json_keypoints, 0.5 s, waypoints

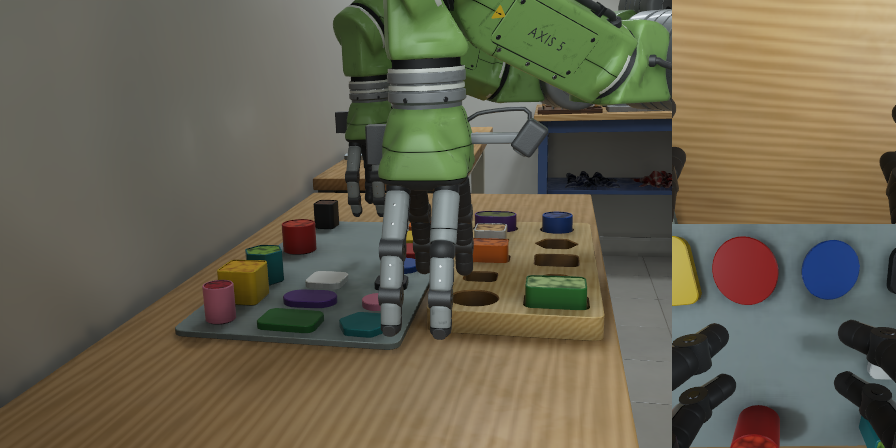R 503 -30 100, -1 0 -100, -1 100 0, 66, tips 18 -41 146, 18 41 147, -18 41 146, -18 -41 147. L 341 460 138, 0 0 -100, 0 100 0, 126, tips 18 74 147, 18 -74 147, -18 -74 147, -18 74 147. Base. Camera 244 1045 342, 28 -93 -24, -96 -27 -5
{"right": {"points": [504.6, -30.1, 220.3, 503.4, -73.3, 100.3, 502.7, 12.9, 100.2], "thumb": [18.3, -41.0, 146.5], "index": [18.4, 41.2, 146.7], "middle": [-18.4, 41.3, 146.4], "ring": [-18.4, -41.1, 146.7]}, "left": {"points": [340.7, 459.3, 257.6, 340.6, 532.6, 137.7, 340.5, 386.5, 137.5], "thumb": [18.4, 74.0, 146.6], "index": [18.4, -74.1, 146.5], "middle": [-18.4, -74.1, 146.5], "ring": [-18.4, 74.1, 146.5]}, "base": [0.0, 0.0, 0.000]}

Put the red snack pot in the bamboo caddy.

{"right": {"points": [640.3, -64.4, 199.1, 641.0, -107.7, 79.1, 641.0, -20.7, 79.2], "thumb": [18.3, -41.1, 146.5], "index": [18.4, 41.9, 146.7], "middle": [-18.4, 41.7, 146.4], "ring": [-18.4, -41.9, 146.6]}, "left": {"points": [341.0, 459.2, 257.5, 340.9, 532.5, 137.7, 340.8, 386.4, 137.4]}}
